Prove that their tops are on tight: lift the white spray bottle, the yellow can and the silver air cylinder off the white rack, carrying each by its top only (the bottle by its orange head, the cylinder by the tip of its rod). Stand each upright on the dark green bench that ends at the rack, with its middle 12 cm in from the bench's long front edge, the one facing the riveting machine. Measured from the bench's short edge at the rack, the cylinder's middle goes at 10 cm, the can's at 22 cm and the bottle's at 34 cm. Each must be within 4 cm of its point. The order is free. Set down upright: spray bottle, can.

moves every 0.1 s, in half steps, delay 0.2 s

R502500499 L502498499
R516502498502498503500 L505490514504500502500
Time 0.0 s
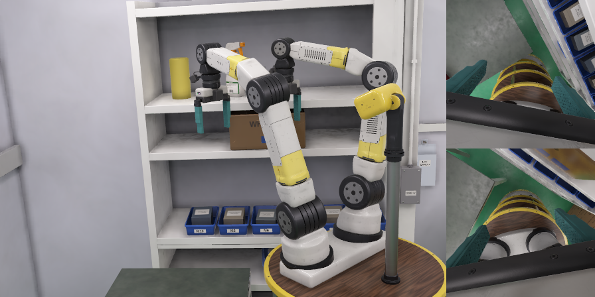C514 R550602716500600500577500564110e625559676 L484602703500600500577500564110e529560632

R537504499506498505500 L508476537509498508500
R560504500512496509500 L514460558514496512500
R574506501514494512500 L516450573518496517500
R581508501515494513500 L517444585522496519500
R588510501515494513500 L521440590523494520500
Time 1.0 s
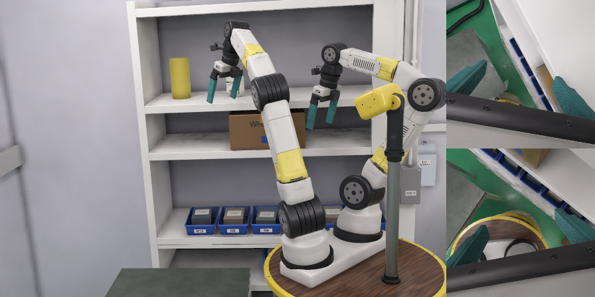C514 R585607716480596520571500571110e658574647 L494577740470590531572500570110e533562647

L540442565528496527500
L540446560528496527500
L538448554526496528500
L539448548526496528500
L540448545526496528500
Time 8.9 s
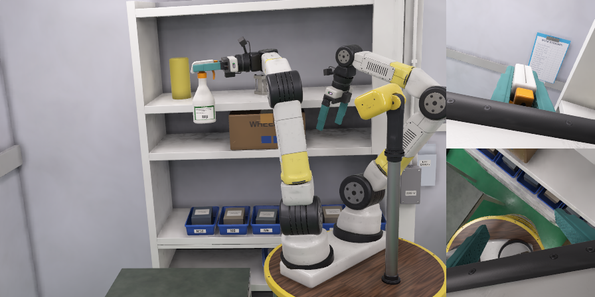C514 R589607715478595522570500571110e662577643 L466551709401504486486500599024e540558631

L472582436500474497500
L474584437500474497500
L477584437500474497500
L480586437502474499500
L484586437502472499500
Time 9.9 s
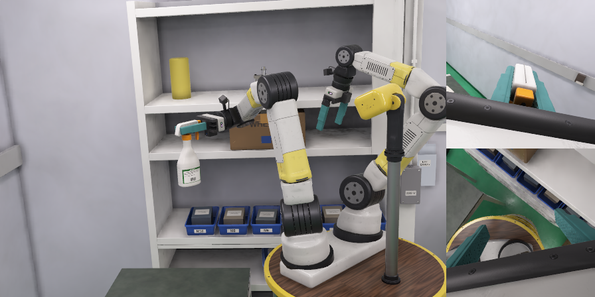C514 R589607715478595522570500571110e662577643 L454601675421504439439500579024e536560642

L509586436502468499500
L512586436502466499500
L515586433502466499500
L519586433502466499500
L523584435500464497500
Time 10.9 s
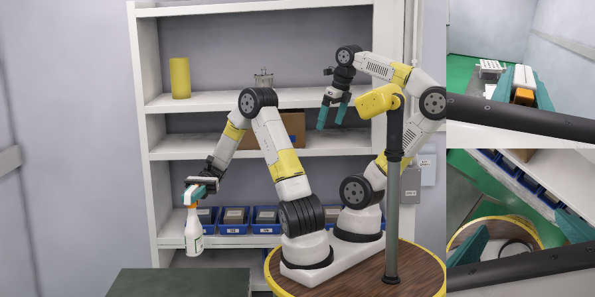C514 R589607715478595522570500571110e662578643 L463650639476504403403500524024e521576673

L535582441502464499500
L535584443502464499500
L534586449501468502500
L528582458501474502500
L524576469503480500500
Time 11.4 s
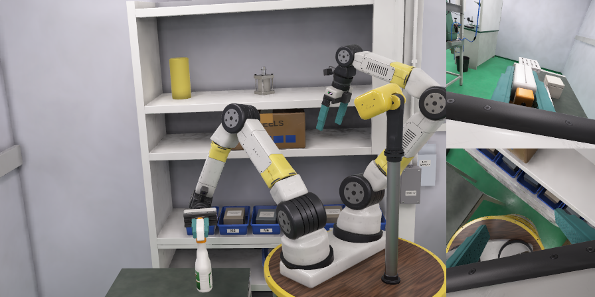C514 R589607715478595522570500571110e662578643 L473674623510504401400500490024e505593684

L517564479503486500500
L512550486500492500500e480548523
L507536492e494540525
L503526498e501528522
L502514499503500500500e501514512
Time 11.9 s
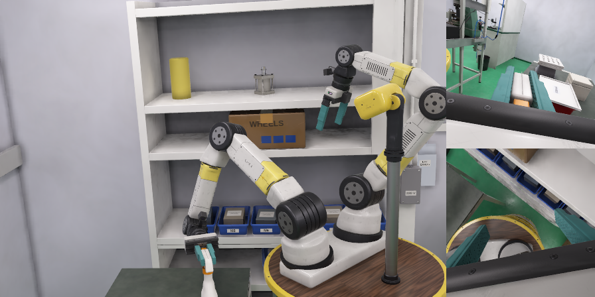C514 R589607715478595522570500571110e662578643 L477691618522503402402500478024e497608690

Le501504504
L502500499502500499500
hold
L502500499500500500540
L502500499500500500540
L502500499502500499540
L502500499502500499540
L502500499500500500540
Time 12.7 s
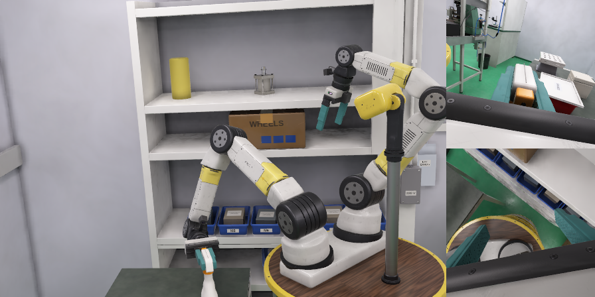C514 R589607715478595522570500571110e662578643 L477693618522504403402500478024e497610692

hold
hold
hold
R499496498501500502460 L499494498
R488476504506500505500 L498474497
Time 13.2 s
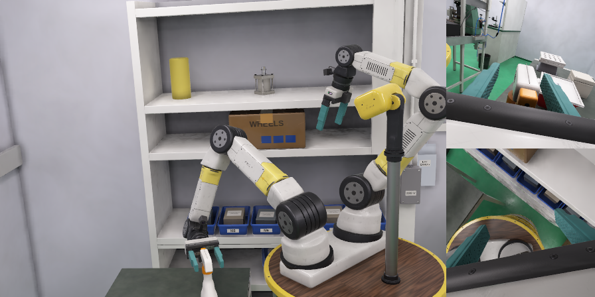C514 R589607715478595522570500571110e662578643 L477693618522504403402500478070e497610692

R473452511511502512500 L494450495503500500500
R459432519515506516500 L487434482508498501500
R451420528520506520500 L479426469514496502500
R445416540524506522500 L469424456516496505500
R443418551524506522500 L466426448519496505500
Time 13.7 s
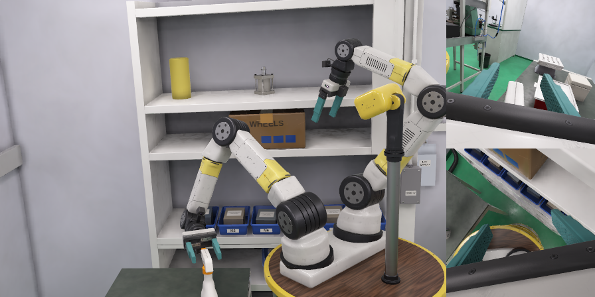C514 R582595719470590531572500569078e659575644 L474681615523509403403500477070e501595682

R444424565524506522500 L464430447519496505500e512428410
R447432576524506522500 L466436448516496505500
R450440583523506520500 L472446456514496505500
R455448590522506519500 L477456467510498503500
R456452594522506519500 L488476481504500502500
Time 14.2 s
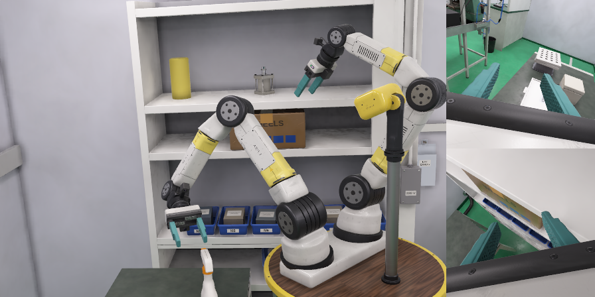C514 R566574736456574552576500565070e650569650 L464662602526528408404500473070e506576660

R457454596522506519500 L498492494
R460456596523506517500 L502498499500500500500
R463460596523506517500
R463460593523506517500
R467464588522506516500
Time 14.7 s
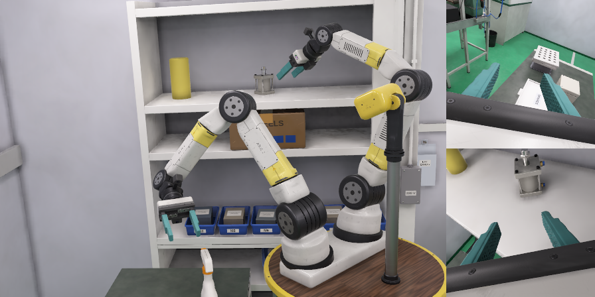C514 R554562762449554567579500561070e641563660 L462657598526531409404500472070e507574656

R473470576518504514500
R480476560516504511500
R491486532
hold
R503498498
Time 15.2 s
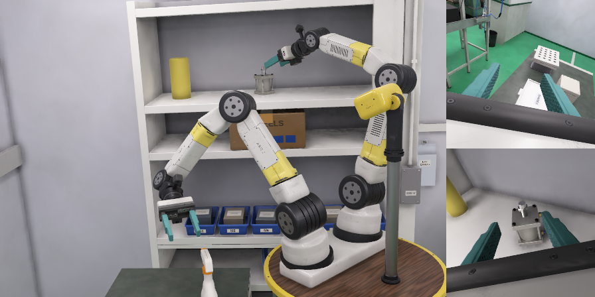C514 R545554783447537576582500557070e634561668 L462657598526531409404500472070e507574656

hold
hold
hold
R504500499 L503500500
L502500503
R504500499 L502500503
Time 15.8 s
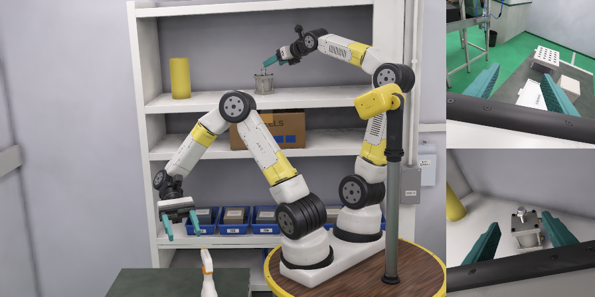C514 R545554784447536577582500557070e634561668 L462658599526531409404500472070e507574656

hold
hold
R500500503
R487510522
R473520543501500502500
R466524554
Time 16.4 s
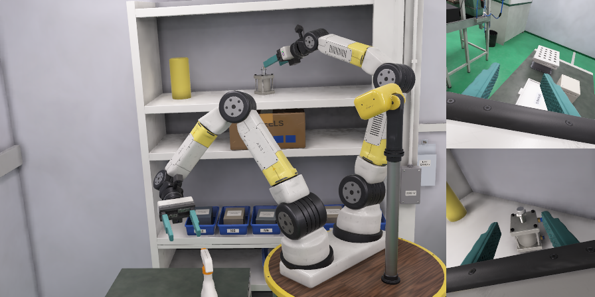C514 R545554785447536577582500557070e633560669 L462658599526531409404500472070e507574657

R467522553
R472518542
R480514530
R491506514
hold
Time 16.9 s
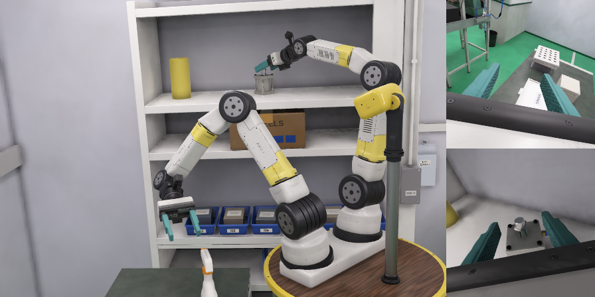C514 R535560798446536577582500557070e624559680 L462658599526531409404500472070e507574657

hold
R503498498500500500460
R503498498500500500460
R502498499500500500460
R502498499500500500460
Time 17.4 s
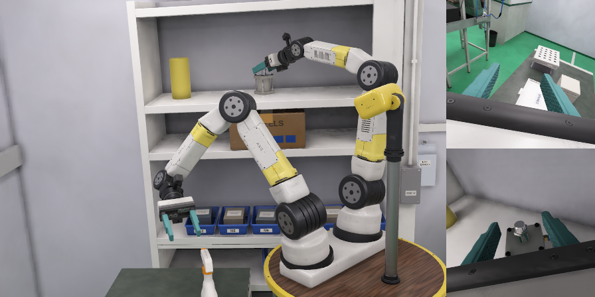C514 R535561800446535577582500557069e624559680 L462658599526531409404500472070e507574656

R503500498500500500460
R503500498500500500470
hold
hold
R503496498
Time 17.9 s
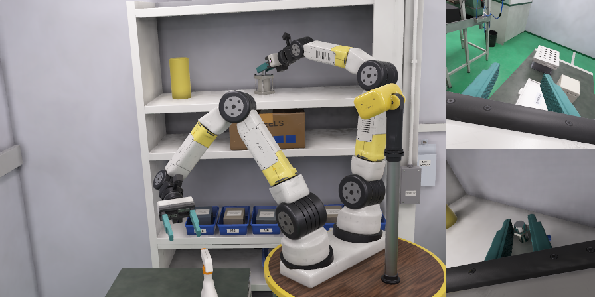C514 R535561800446536577582500557023e624559680 L462658599526531409404500472070e507574657

R505490496
R507480492
R509472488501500502500
R509470488
R507478492
hold
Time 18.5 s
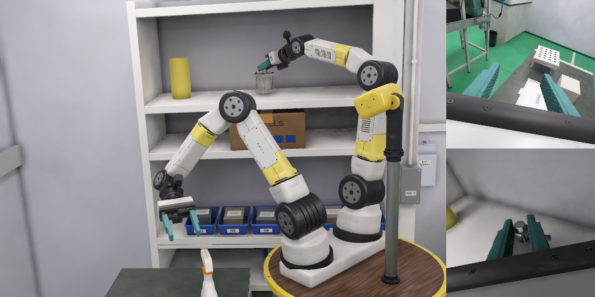C514 R536557798446536577582500557023e624559680 L462658599526531409404500472070e507574656

hold
hold
R508492471
R515490443
R522486423
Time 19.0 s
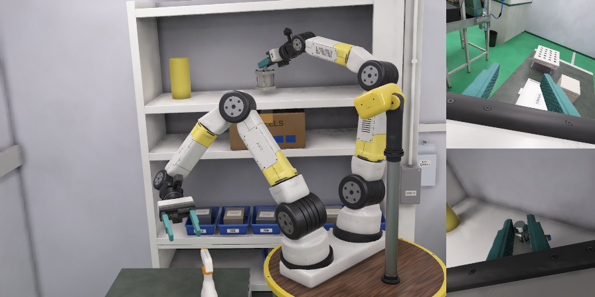C514 R536556798446536577582500557023e626559678 L462658599526531409404500472070e507574656

R523488412
R524488403500498500500
R525486398500496500500
R524486396500496500500
R521488396501494502500
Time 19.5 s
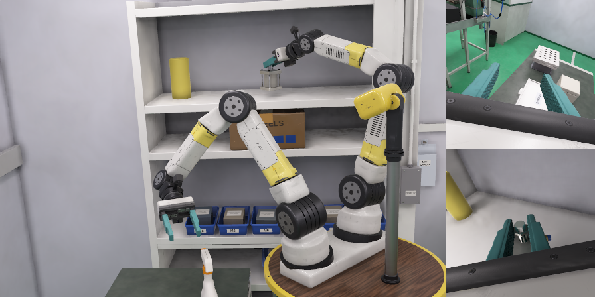C514 R542554774446535576581500558023e637562661 L462658599526531409404500472070e507574657

R517492394501492502500e546526455
R512494393500490500500
R502500393500488500500
R490510394500484500500
R472524403500480500500
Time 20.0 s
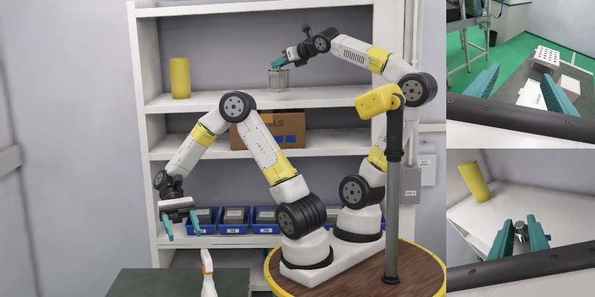C514 R546552745441535572577500564023e650569648 L462658599526531409404500472070e507575657

R454540417500478500500
R439554436500476500500
R430560451500476500500
R428566462500476500500
R429570469500476500500
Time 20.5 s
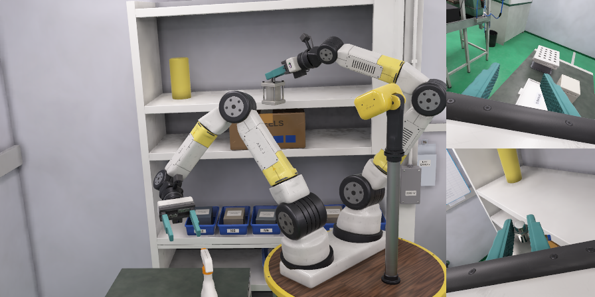C514 R533563723427535559563500577023e656573647 L462658599526531409404500472070e507575657

R429574473500476500500
R431576475499478498500
R433576475499478498500
R436578476502478499500
R439580476502478499500
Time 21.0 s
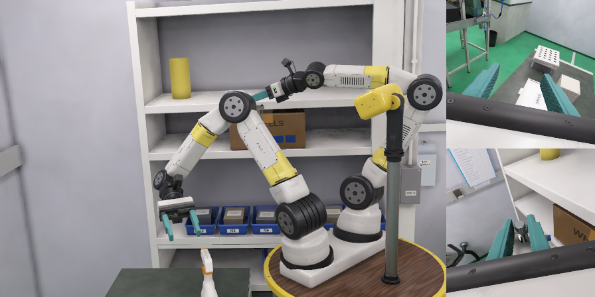C514 R513584715416535542545500589023e651568657 L462658599526531409404500472070e507575657

R443582475500478500500
R445584474500476500500
R448586472500476500500
R451588472500476500500
R453590471500476500500
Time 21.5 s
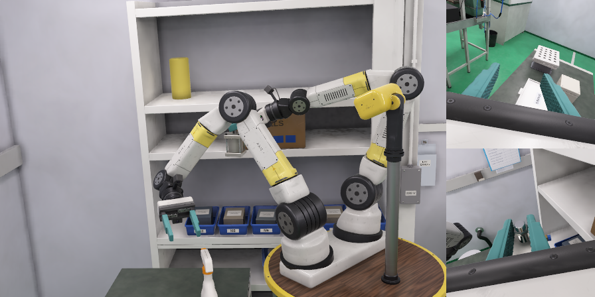C514 R496607708409535523525500597023e639562672 L462658599526531409404500472070e507574657

R456592468500474497500
R460592467500474497500
R466594465500472500500
R472596466500470500500
R478598464502468499500
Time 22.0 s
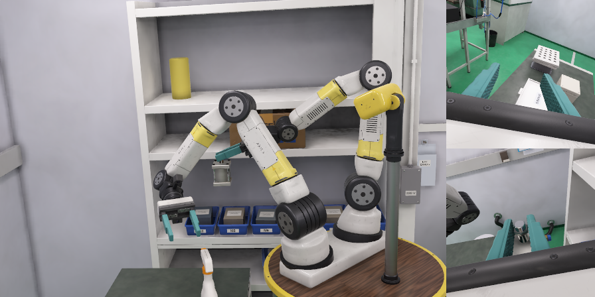C514 R483633700406535500500500600023e614558685 L462658599526531409404500472070e507574656

R483600465502468499500
R490600467500468500500
R494600469500468500500
R499600473502472499500
R502600476502476499500
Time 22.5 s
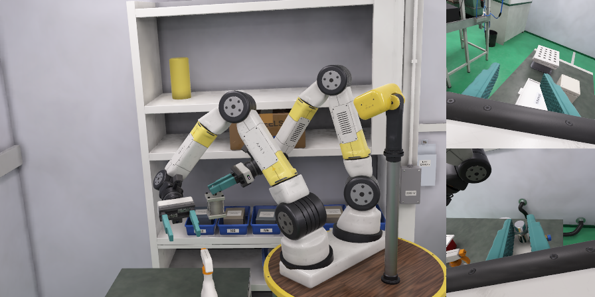C514 R477661690411535472470500595023e581565695 L462658599526531409404500472070e507574656

R505602481500480500500
R506602485500482500500
R506600488500486500500
R506598491500490500500
R507592492502494499500
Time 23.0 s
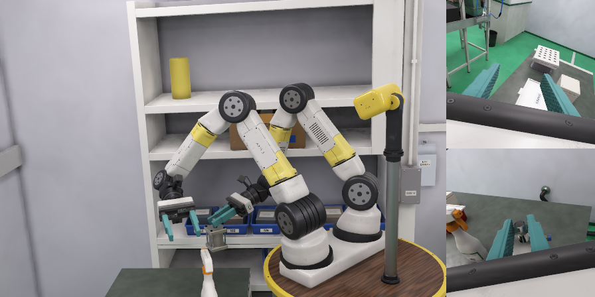C514 R477690684418535454451500587023e553584708 L462658599526531409404500472070e507574656

R505582496502496499500
R505564496e455562517
R504550499e466550511
R503534500e477536510
R504522502e486526508
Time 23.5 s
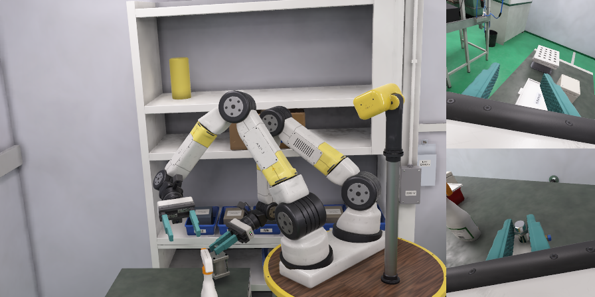C514 R477713682421535450446500584023e539603715 L462658599526531409404500472070e507574656

R504510499
hold
R503504498
hold
R502506496500500497540
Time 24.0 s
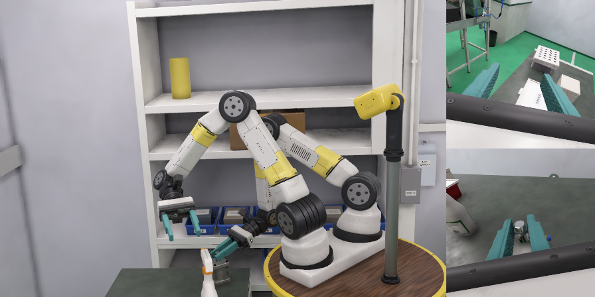C514 R477717683421534450447500585023e537606716 L462658599526531409404500472070e507574656

hold
hold
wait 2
R503500500
hold
R503498500
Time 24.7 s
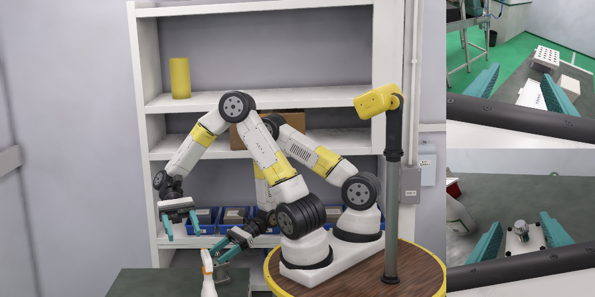C514 R477718682421535450447500585063e537606716 L462658599526531409404500472070e507574656

R502494499
R502472499
R503446500
R504424502 L504498499
R501408504500502500500e555424476
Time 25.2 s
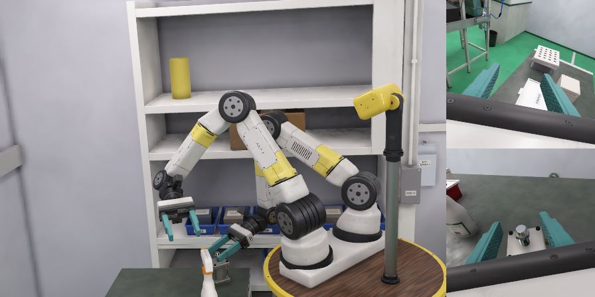C514 R477712683421536450447500585063e540601714 L462658599526531409404500472070e507574656

R498400504498504501500e564420469
R496394505500504503500e573422470
R497394510500504503500e580426469
R497394512498506501500e581434468
R495394514498508501500
